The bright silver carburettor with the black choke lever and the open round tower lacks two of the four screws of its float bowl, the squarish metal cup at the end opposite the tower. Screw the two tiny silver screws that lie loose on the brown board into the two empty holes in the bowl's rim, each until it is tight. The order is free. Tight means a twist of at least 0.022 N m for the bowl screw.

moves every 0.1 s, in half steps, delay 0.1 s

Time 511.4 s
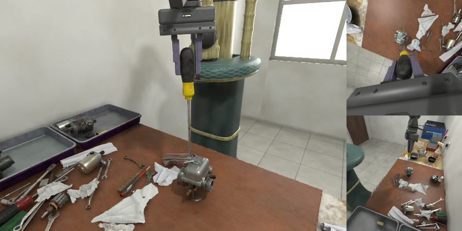C524 R507527368503600498400503505033e516437440

R498500496502528499500
R501500502500524500500
R503498505498524501500
R504498500501524502500
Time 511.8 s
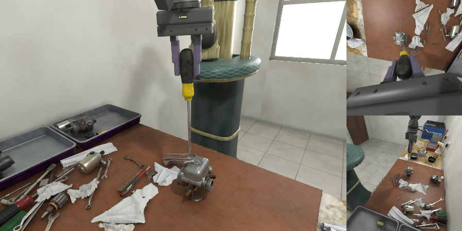C524 R507527368503600498404503527033e517437440

R503500496503536501500
R497502495504558498500
R502502499502570499500
R503502501500574500500
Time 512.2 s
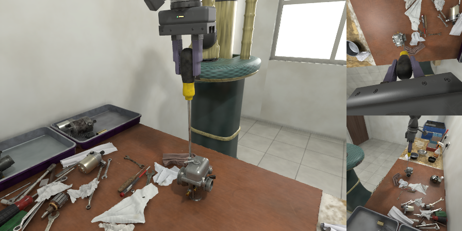C524 R507527368503600499419503559033e520438439

R500500500500500500500
hold
R496498502
hold
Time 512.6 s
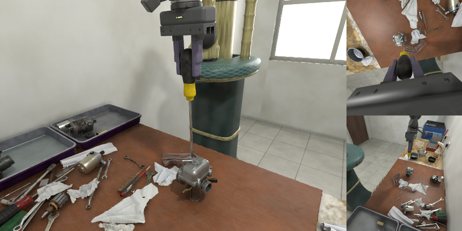C524 R507528367504600499423503564033e521438439

hold
hold
R496498502
R496494502
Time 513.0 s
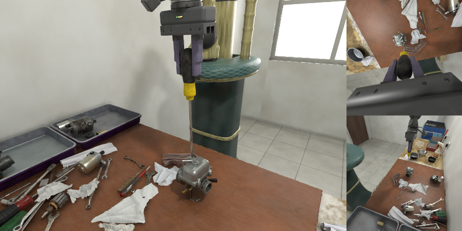C524 R507527367503600499423503564033e521438439

R497492504
R501490502501500502500
R501486502
R495486503
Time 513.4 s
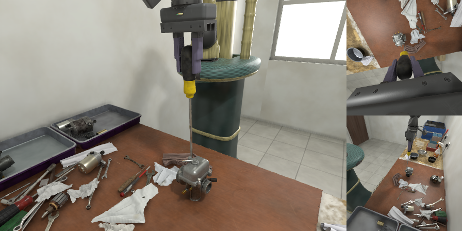C524 R508526368503600500423502564033e521437439

hold
hold
R500498500
hold
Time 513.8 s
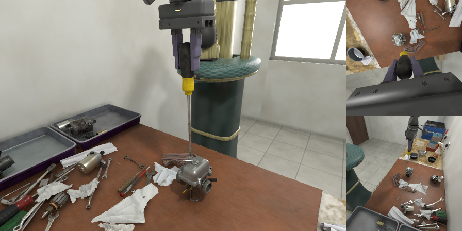C524 R507524368503600500423502564033e521437440

R500494500
R504474505498500501500
R504454503498494501500
R507456497499464503500
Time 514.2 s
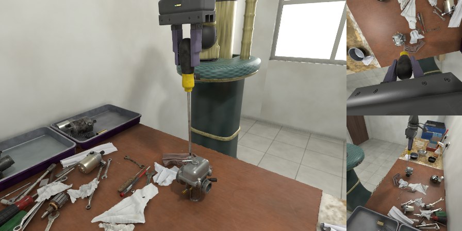C524 R506522368503600499423502564033e521436441

R507472488499432503500
R507486483499416503500
R510494484499410503500
R509498482499406503500
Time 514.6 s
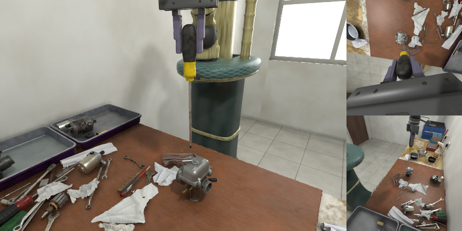C524 R508515366501600499402501518033e519436441

R509500482499406503500
R509498482499406503500
R508498485499406503500
R507498479501406502500
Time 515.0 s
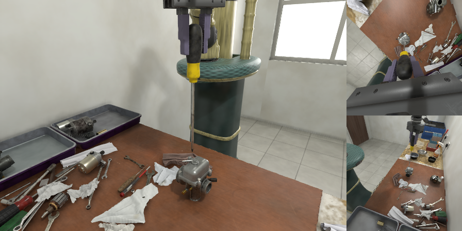C524 R510515362500600499414499448033e516438439

R507500481501406502500
R503500483500406500500
R507498483501406502500
R507498481501406502500
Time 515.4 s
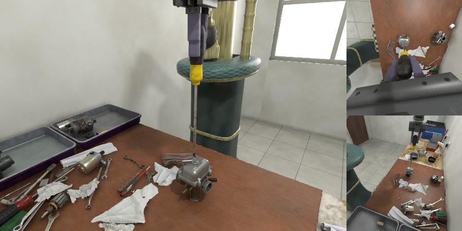C524 R511515358500600500470500405033e512442436

R507498483501406502500
R506496486500406500500
R505496487500406500500
R505500478503406501500
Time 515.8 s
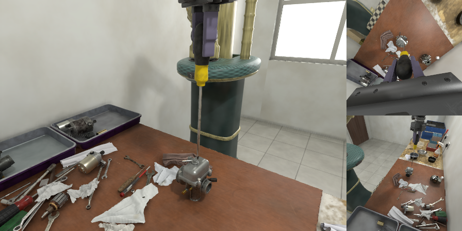C524 R513515354499600500540500409033e509447432

R505500478503408501500
R508500480503406501500
R504502485502410499500
R504516489502436499500
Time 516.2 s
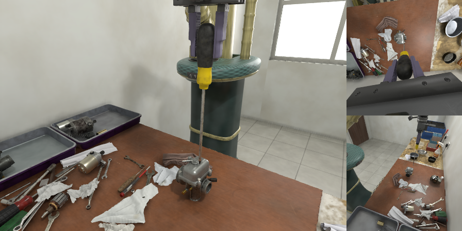C524 R514515349499600501590502457033e507453427

R503530496500464500500
R503532501500484500500
R503524501
R503518501
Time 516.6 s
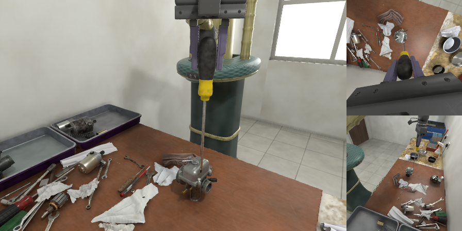C524 R514521348499600502598502481033e505456425

R501512502
R499506503
hold
hold
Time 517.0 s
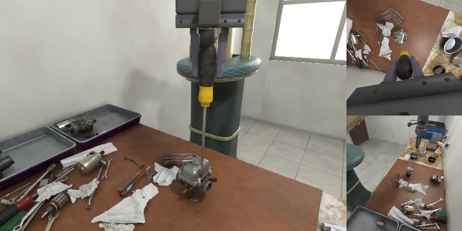C524 R515524348499600502598502481033e504457425

hold
R501496502
hold
R499502498
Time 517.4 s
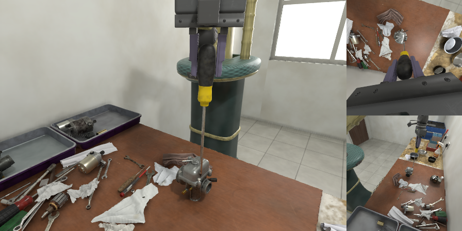C524 R514524349499600502598502480033e504457425

R498504501
R496506502
R496506502
R498504501500508500500
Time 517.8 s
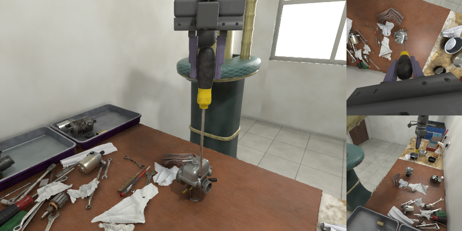C524 R514525348499600502598502481033e504457425

R500502500500522500500
R502502504498542501500
R501502502498560501500
R502502504498570501500
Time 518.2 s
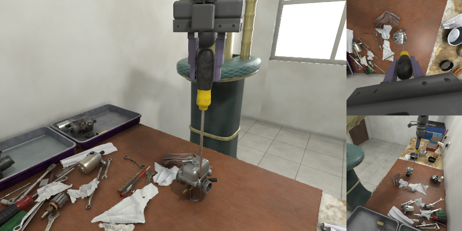C524 R514526349499600501591502458033e504456425

R499502498500572500500
R502502495501574502500
R506500499499574503500
R503500501498574501500
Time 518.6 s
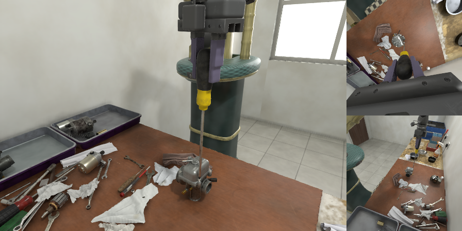C524 R515526348498600501555502416033e508455425

R500500500498574501500
R497500499498574501500
R498500501498574501500
R502500499499574503500
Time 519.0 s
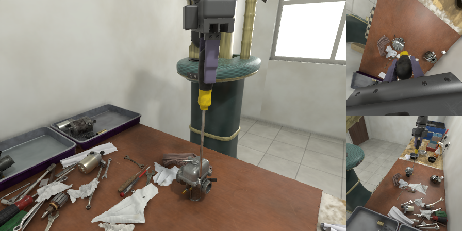C524 R515526348499600501501501400033e512453425

R498500496501574502500
R500500496501574502500
R498500501498574501500
R498500505496574502500
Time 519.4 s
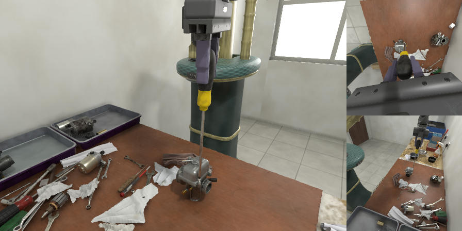C524 R514526347498600502447500415033e515453424

R502498499499572503500
R500500496501572502500
R500500496500574500500
R499500503498574501500
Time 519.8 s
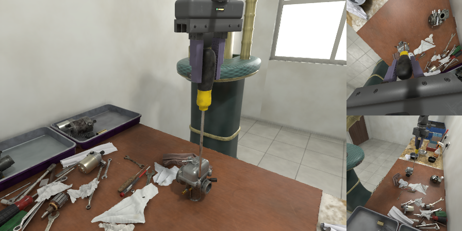C524 R514526347498600501410499456033e519453424

R502500499499574503500
R502500499499574503500
R498500501498572501500
R495500503497574499500
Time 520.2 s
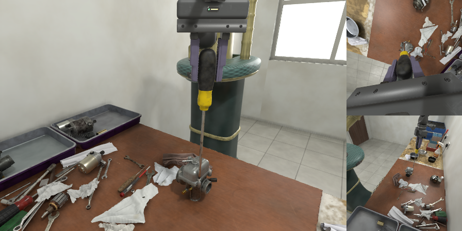C524 R514526347497600502401497510033e522453423

R496500502498574501500
R500500500499574503500
R497500504498574501500
R499500503498574501500
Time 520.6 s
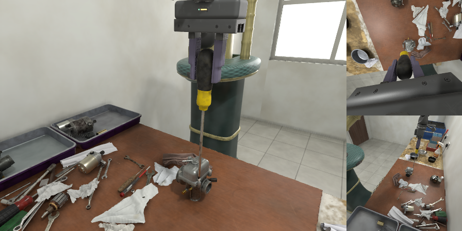C524 R514526347497600502422497562033e525453423

R497500499500574500500
R497500499500574500500
R498500505498572501500
R498500505498574501500
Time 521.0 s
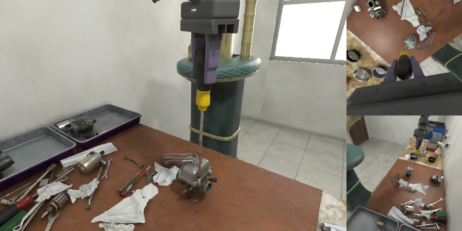C524 R513526347498600502467497594033e528453422

R504500503499574503500
R502500499501574502500
R498500501500574500500
R502500504498574501500
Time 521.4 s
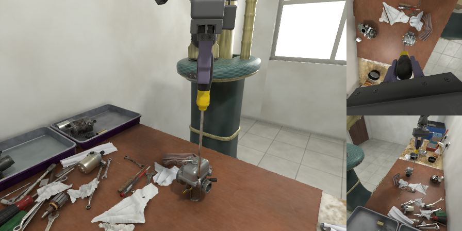C524 R513526348498600502523498597033e531453422

R500500504498574501500
R504500503499574503500
R506500504499572503500
R503500501500574500500
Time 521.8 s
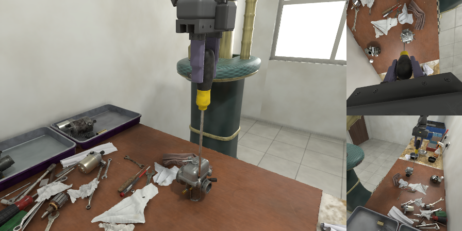C524 R514526348498600501571501570033e535453422

R496498502499574498500
R498500501500574500500
R496500502500568500500
R502500499501558502500
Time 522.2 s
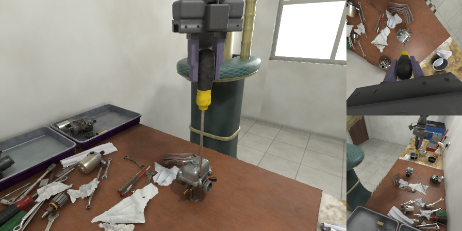C524 R513526348499600502598501521033e538454421

R504502503499538503500
hold
R502500504
hold
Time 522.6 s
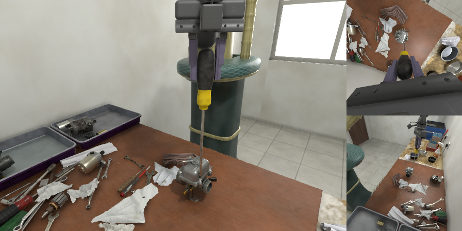C524 R514526349499600501600501498033e540454421

hold
R499498503500484500500
R496494497502462499500
R497492499502434499500
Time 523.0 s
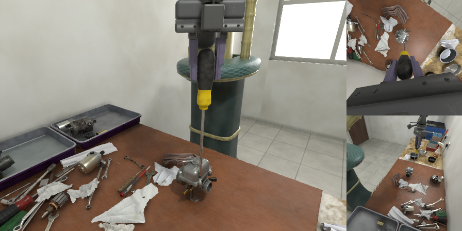C524 R514526349499600501600501507033e540454422

R498494501502410499500
R500496500502396499500
R497498499502394499500
R498498496502394499500
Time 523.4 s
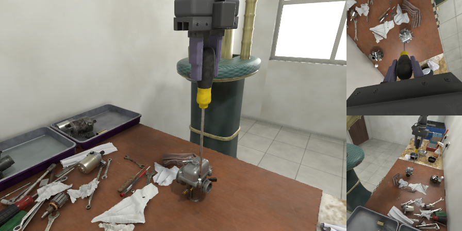C524 R513525348498600502572500569033e536453422

R501498497502392499500
R501498497502392499500
R501498497502394499500
R499498494504394498500
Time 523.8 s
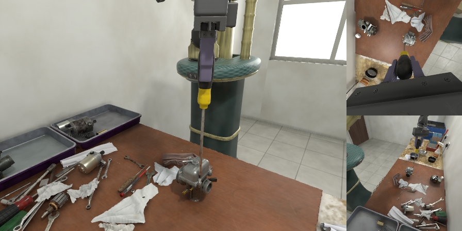C524 R513525348498600502499498600033e531453422

R502498495504394498500
R504500500502394499500
R502498504501394497500
R502496504501394497500
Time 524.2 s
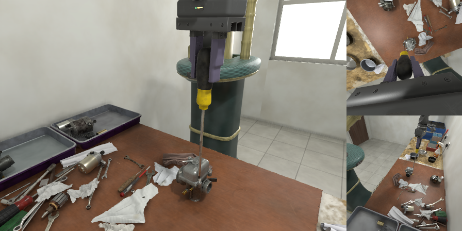C524 R514525347497600502427497568033e526453423

R504500498502394499500
R505500497502394499500
R507498501502392499500
R504498503502392499500
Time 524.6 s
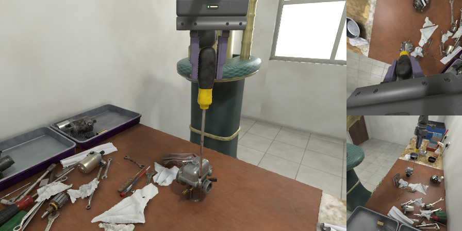C524 R514525347498600501400498504033e522453423

R501498502502394499500
R502500499504394498500
R502500504502392499500
R499498503502394499500
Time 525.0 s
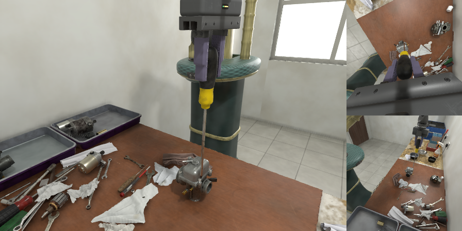C524 R515525347498600501436500423033e517453424

R500496504502394499500
R502500504502394499500
R502500504502394499500
R500498504502392499500
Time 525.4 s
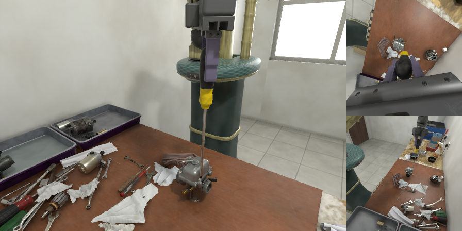C524 R515525348498600501512501401033e512454425

R498498505502394499500
R497498504502394499500
R499498503502394499500
R498498501502410499500
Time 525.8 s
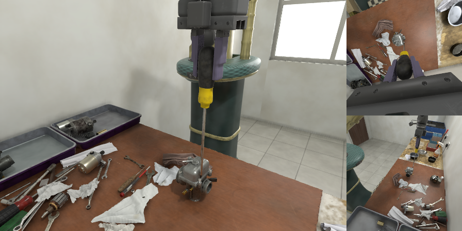C524 R515525348498600501580502441033e507455425

R498500501502432499500
R499500498502460499500
R501498502500484500500
hold
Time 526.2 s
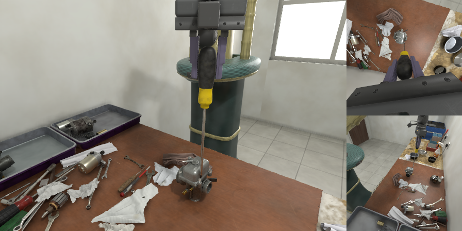C524 R515525348498600502598502480033e504457425

R498498501500500500500
hold
hold
hold
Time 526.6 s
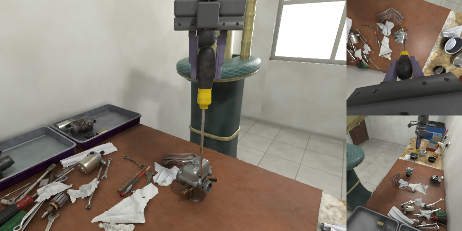C524 R514525348499600502598502481033e504457425

R502494504
hold
R496498502
R497496504
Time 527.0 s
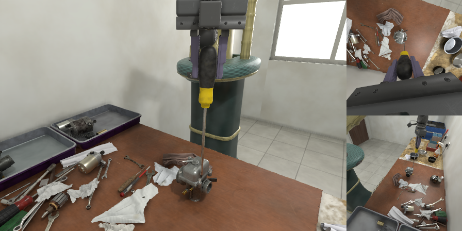C524 R515525348498600502598502481033e505457425

hold
R500498500
hold
hold
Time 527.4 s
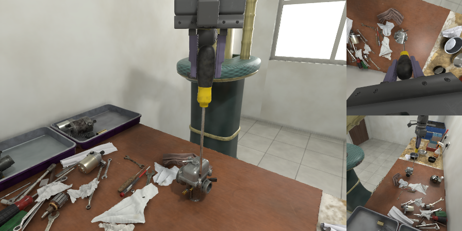C524 R514524349498600502598502481033e504457425

R502502499
R501504497
R499506498
R497506499500502500500
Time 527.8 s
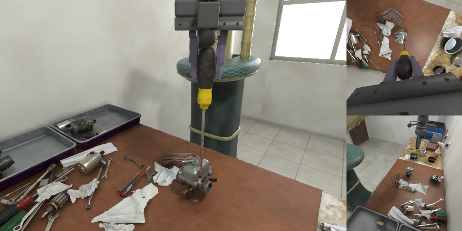C524 R514525348498600502598502481033e504457425

R498504501500516500500
R499502498500532500500
R502500504498550501500
R501500502498566501500
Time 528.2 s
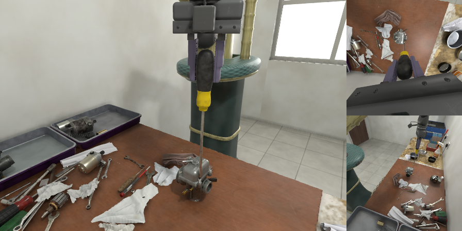C524 R514526348499600502593502464033e504457424

R501500502498572501500
R504500500499574503500
R504500500499574503500
R501502502498574501500
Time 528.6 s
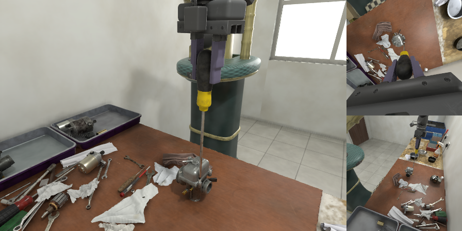C524 R514526348498600501561502420033e508455425

R500502500498574501500
R496502497500572500500
R496502497500572500500
R502502499499574503500
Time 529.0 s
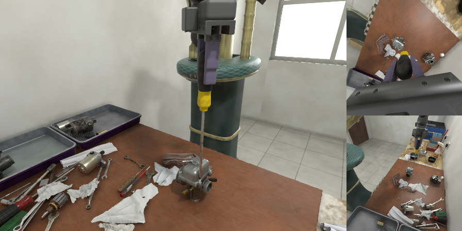C524 R514526348499600501509501400033e511454425

R501502502499574503500
R502500499499574503500
R499500503498572501500
R497500504498572501500
